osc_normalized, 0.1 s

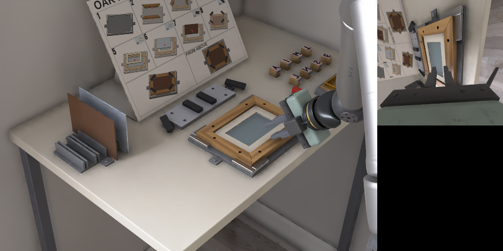R 466 -294 903, 74 1 -67, -67 0 -74, 17. Camera -93 570 1665, 55 -58 -60, -72 -69 0

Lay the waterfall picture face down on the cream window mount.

[-0.002, 0.001, 0.005, 0.000, 0.000, 0.000, 0.68]
